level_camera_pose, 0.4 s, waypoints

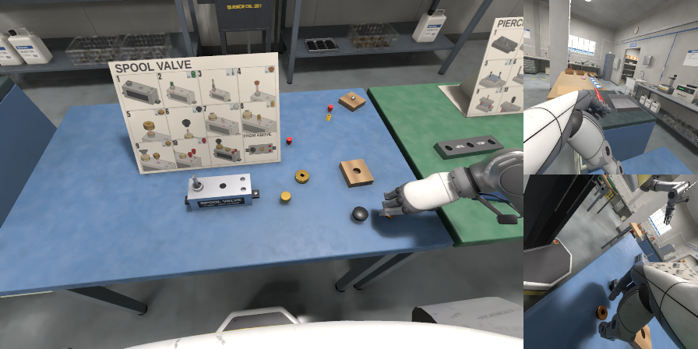R 335 547 285, -10 96 27, -98 -5 -21, 26, tips 14 22 134, 16 82 135, 7 48 80, -11 43 71. L -547 248 235, -14 66 74, 98 18 3, 104, tips 9 10 133, 25 -112 135, 6 -113 135, -11 -113 131. Base. Head -6 54. Camera 579, 0 81 59, 100 0 0
R584637321490596527402495479026t500500500i500500500m500500500r500500500 L363562309486566574598518503104t500500500i500500500m500500500r500500500 B500500500 E500500

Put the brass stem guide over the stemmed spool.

R584641321490596527402496479018t501505500i500492500 E501500
